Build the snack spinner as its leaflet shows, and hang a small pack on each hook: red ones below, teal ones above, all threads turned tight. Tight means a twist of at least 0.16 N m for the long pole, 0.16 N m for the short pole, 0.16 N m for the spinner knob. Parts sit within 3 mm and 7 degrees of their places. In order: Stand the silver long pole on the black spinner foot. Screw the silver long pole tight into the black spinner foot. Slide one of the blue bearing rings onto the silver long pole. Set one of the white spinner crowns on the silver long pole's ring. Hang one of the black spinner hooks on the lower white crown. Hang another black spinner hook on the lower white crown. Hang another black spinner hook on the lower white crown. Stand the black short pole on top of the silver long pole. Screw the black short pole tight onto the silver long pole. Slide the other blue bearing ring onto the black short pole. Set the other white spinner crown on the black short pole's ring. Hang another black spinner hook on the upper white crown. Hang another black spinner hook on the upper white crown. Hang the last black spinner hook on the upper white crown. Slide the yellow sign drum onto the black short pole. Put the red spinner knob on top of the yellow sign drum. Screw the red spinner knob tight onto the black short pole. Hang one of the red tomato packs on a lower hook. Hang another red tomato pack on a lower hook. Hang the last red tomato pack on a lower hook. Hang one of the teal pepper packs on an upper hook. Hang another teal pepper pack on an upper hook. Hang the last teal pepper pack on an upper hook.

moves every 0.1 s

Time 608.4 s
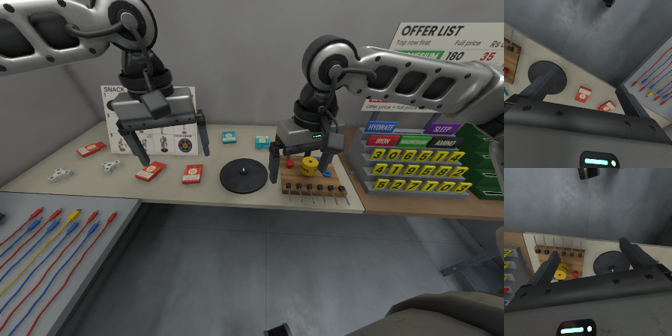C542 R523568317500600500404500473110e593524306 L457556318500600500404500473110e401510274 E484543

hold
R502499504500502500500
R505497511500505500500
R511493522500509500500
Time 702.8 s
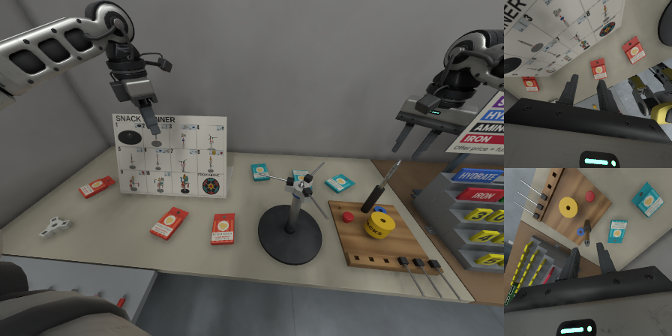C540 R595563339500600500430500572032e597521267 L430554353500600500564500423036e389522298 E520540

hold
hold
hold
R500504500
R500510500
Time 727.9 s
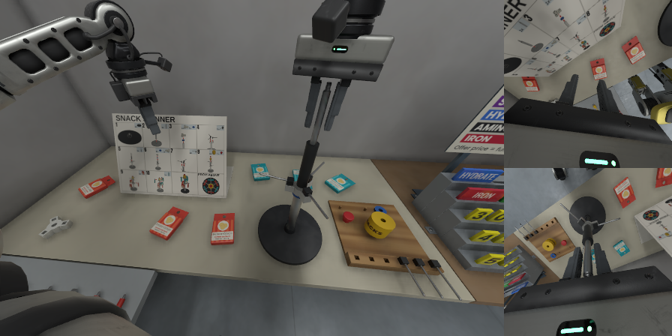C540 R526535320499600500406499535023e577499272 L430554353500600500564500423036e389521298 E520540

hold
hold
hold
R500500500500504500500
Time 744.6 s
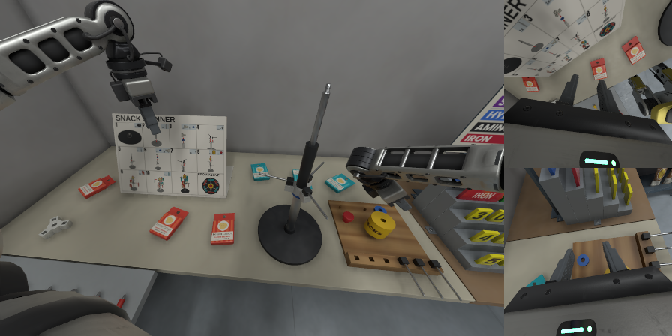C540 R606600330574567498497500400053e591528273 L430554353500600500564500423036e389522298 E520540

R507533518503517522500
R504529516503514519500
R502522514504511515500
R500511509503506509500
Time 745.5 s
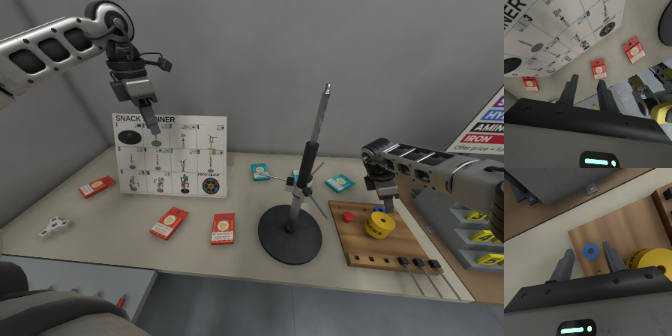C540 R609614337548587486473500404053e584542277 L430554353500600500564500423036e389522298 E520540

R500504500
R500509499
R500516499
R500520499500499499500
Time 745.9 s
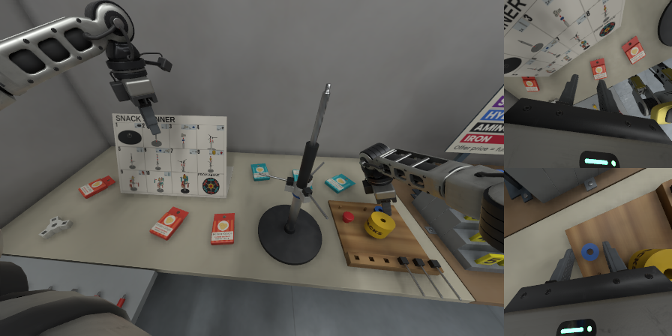C540 R609619337548587486473500404053e583544277 L430554353500600500564500423036e389522298 E520540

R500516499
R501508500500500500500
R500503500
hold
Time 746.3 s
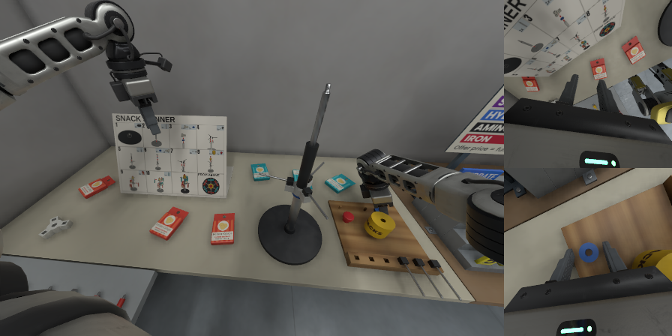C540 R609622337548587487473500404053e581548277 L430554353500600500564500423036e389522298 E520540

hold
R500500500500500500492
hold
hold
R500500500
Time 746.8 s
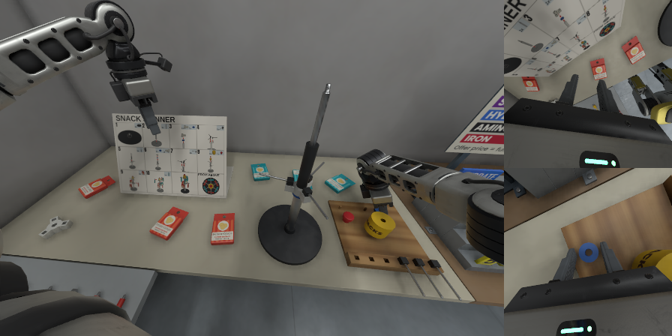C540 R609622337548587487473500404045e581548277 L430554353500600500564500423036e389522298 E520540

R500500500500500500460
R500500500500500500460
R500500500500500500490
R500500500500500500490
R500500500500500500490
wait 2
R500493500
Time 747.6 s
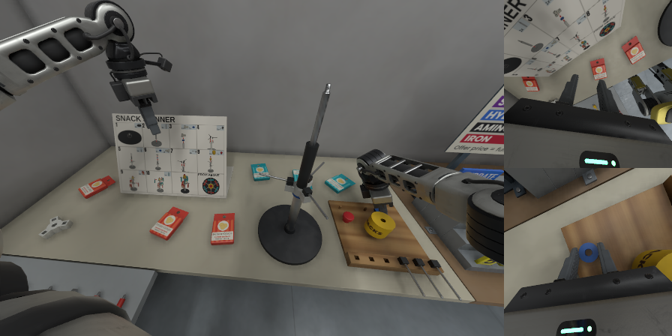C540 R609622337548587487473500404035e581548277 L430554353500600500564500423036e389522298 E520540

R500484500
R500472500
R498462499500499500500
R494454498500496500500
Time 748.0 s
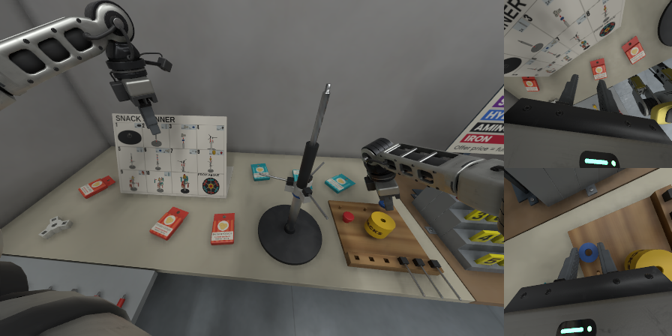C540 R609610337549586488474501403035e586539276 L430554353500600500564500423036e389522298 E520540

R489451495500493500500
R483450493499489500500
R478449491499485500500
R475448490499484501500
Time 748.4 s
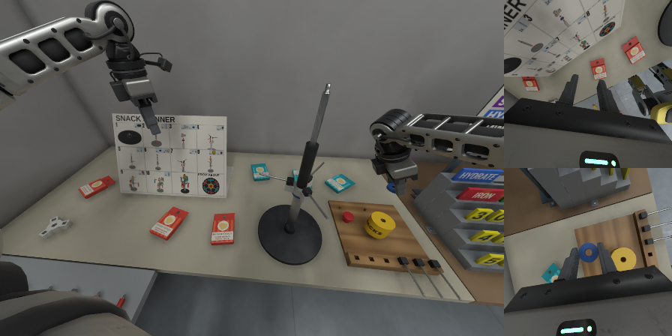C540 R602588334550586496491501400035e595523269 L430554353500600500564500423036e389522298 E520540

R473448490499483501500
R472448490500483500500e505466485
R472448490500483500500
R470450490499484500500
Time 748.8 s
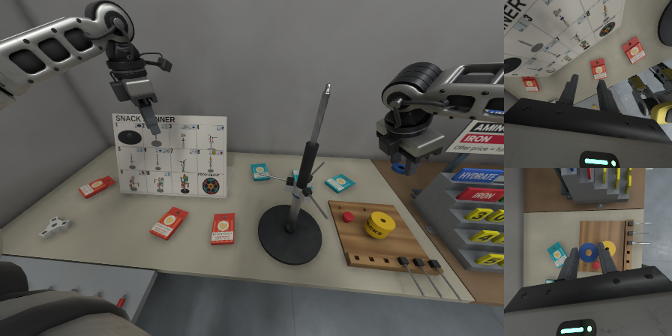C540 R589565329549586510517501402035e598508262 L430554353500600500564500423036e390522298 E520540

R467453490499486500500
R464455491499487500500
R462456491499489500500
R459458491500490500500
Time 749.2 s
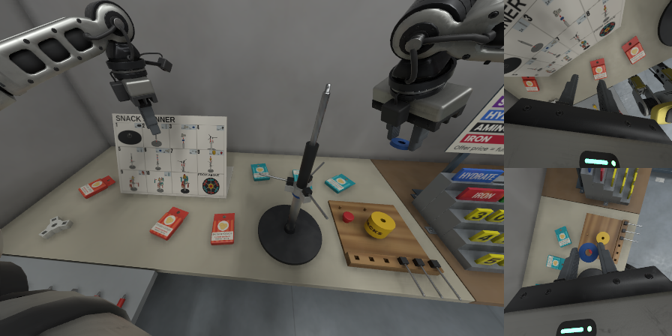C540 R574544325547586518537500407035e594498260 L430554353500600500564500423036e389522298 E520540

R457460491500491500500e476469497
R455462491500493500500e469464495
R454463492500494501500e465467495
R453464492500493501500e462469493
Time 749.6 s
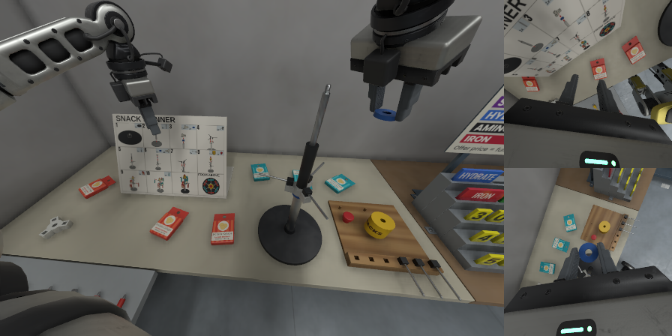C540 R554527321544586524547500412035e582484258 L430554353500600500564500423036e390522298 E520540

R453463492500493500500e462474493
R453465491500493500500e462479494
R453469491500491500500e462481492
R453480491500487500500e471487493
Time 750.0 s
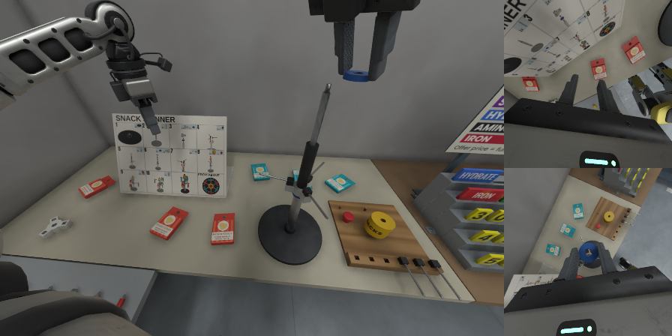C540 R533511317541586529558500418035e564473255 L430554353500600500564500423036e389522298 E520540

R457493491500484500500e482494497
R475499494500489500500
hold
hold
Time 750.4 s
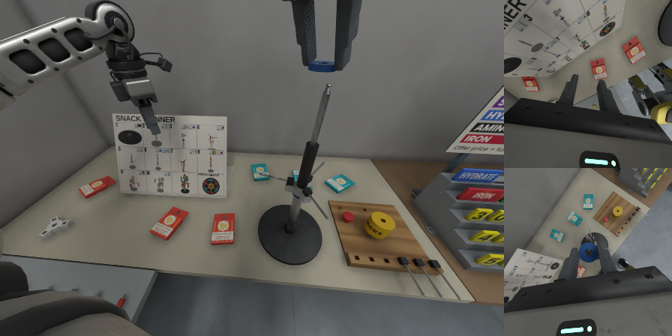C540 R521509314536586535570500428035e559472254 L430554353500600500564500423036e390522298 E520540

hold
R502502503
R505503506
R510505509
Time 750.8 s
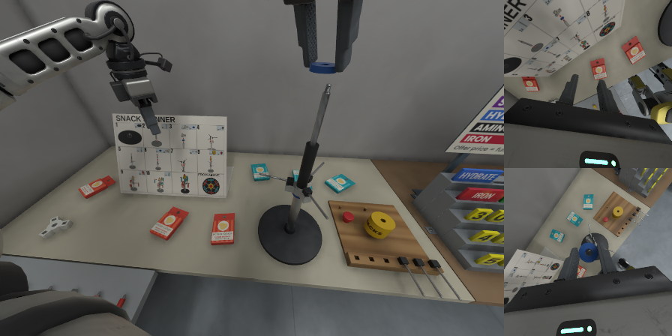C540 R522510316536586535570500428035e560472254 L430554353500600500564500423036e390522298 E520540

R513507512500500501500
R512509512
R509510509
R505511505
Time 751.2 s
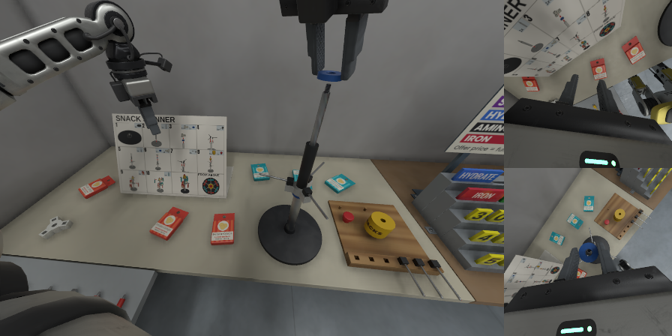C540 R527514320536587535570500428035e563475256 L430554353500600500564500423036e389522298 E520540

R501511501
R500513500
R500516500
R500522500
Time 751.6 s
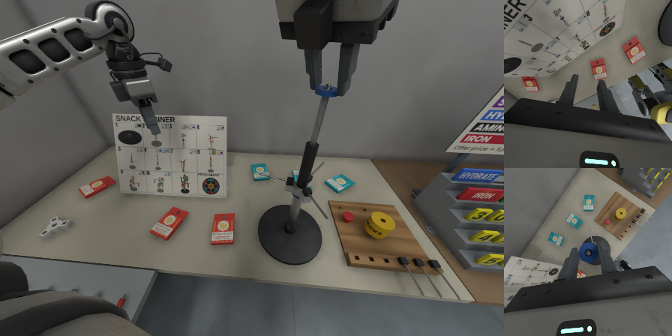C540 R527520321536587535570500428034e565476258 L430554353500600500564500423036e389522298 E520540

R500527500
R500530500
R500532500
R500532500
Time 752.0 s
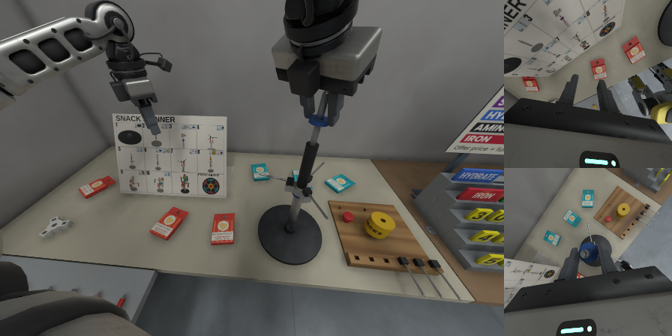C540 R527533321536587535570500428034e567479261 L430554353500600500564500423036e389522298 E520540

R500529500
R500520500
R500511500
hold
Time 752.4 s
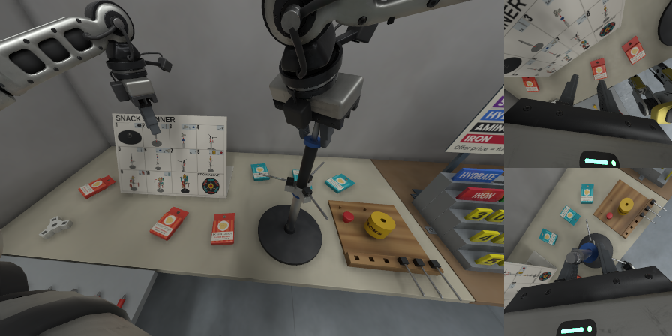C540 R527542321536587535570500428034e567482263 L430554353500600500564500423036e389522298 E520540

R500501500
hold
hold
R500500500500500500517
hold
